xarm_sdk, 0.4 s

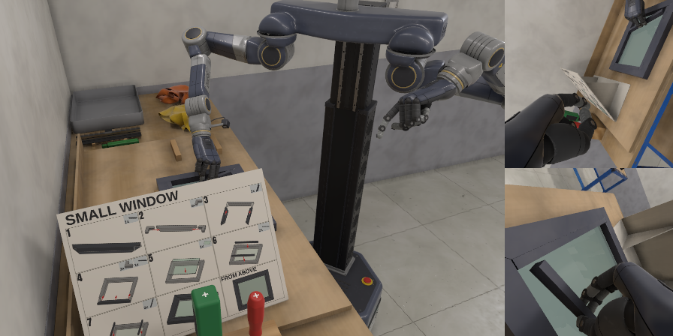R 436 -265 52, 32 -13 -94, 40 92 1, 7, tips 15 35 124, 24 57 125, 7 57 126, -10 43 56, -22 42 51. L 400 301 331, 42 8 -90, -47 87 -14, 0, tips 33 -78 95, 29 -110 121, 6 -40 64, -10 -38 58, -22 -37 54. Base. Camera 1279 430 749, -73 -45 -51, -52 85 -1
right.set_servo_cartesian([435.8, -265.4, 51.7, 179.3, 20.2, 156.3])
right.set_gripper_position(59)
right.move_thumb(14.8, 35.2, 124.3)
right.move_index(24.1, 56.8, 125.3)
right.move_middle(6.9, 56.9, 125.7)
right.move_ring(-9.9, 42.8, 56.0)
right.move_little(-21.9, 42.0, 50.6)
left.set_servo_cartesian([400.0, 301.3, 330.6, -171.1, 23.8, -148.2])
left.set_gripper_position(0)
left.move_thumb(32.9, -78.1, 94.7)
left.move_index(29.0, -109.7, 121.1)
left.move_middle(5.6, -40.0, 63.8)
left.move_ring(-9.8, -37.6, 58.4)
left.move_little(-22.0, -37.2, 54.1)
base.move(0.0, 0.0, 0.0)

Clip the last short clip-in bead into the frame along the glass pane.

right.set_servo_cartesian([435.8, -264.7, 47.5, 179.4, 20.2, 156.3])
right.set_gripper_position(0)
right.move_thumb(15.8, 46.8, 120.8)
right.move_index(22.8, 51.8, 123.4)
right.move_middle(6.1, 51.3, 123.1)
right.move_ring(-10.2, 42.2, 55.9)
right.move_little(-21.4, 41.6, 50.8)
left.set_servo_cartesian([400.0, 301.6, 330.5, -171.1, 23.8, -148.2])
left.move_thumb(33.2, -78.3, 94.9)
left.move_index(29.0, -110.2, 121.1)
left.move_middle(5.6, -39.8, 64.4)
left.move_ring(-9.9, -37.6, 58.2)
left.move_little(-21.8, -37.3, 54.1)
